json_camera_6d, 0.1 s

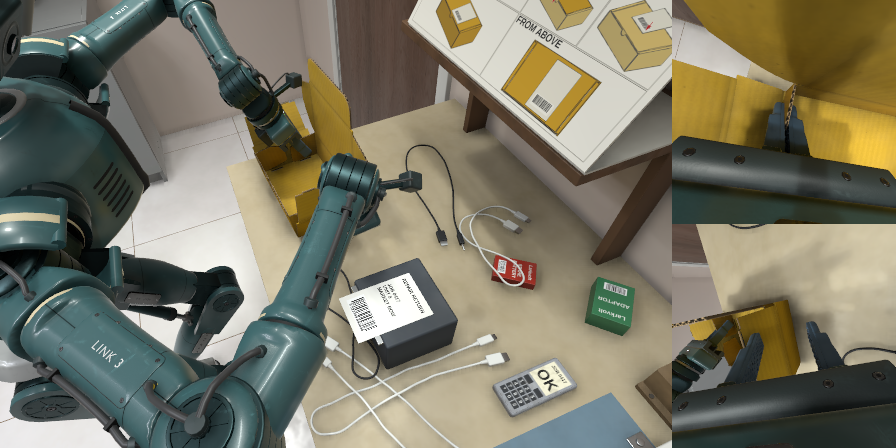R 26 -34 719, 5 6 100, 39 92 -8, 53. L -70 -163 940, 50 41 77, 42 66 -62, 2. Base. Camera 624, -8 -65 -75
{"right": {"position": [0.026, -0.034, 0.719], "rotation": [0.919, -0.394, -0.018, 0.392, 0.917, -0.078], "gripper": 0.053}, "left": {"position": [-0.070, -0.163, 0.940], "rotation": [0.760, -0.629, -0.161, 0.417, 0.663, -0.622], "gripper": 0.002}, "base": [0.000, 0.000, 0.000]}

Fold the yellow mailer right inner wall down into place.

{"right": {"position": [0.011, -0.053, 0.743], "rotation": [0.919, -0.394, -0.017, 0.392, 0.917, -0.077], "gripper": 0.053}, "left": {"position": [-0.070, -0.162, 0.943], "rotation": [0.764, -0.626, -0.156, 0.420, 0.666, -0.616], "gripper": 0.000}, "base": [0.000, 0.000, 0.000]}
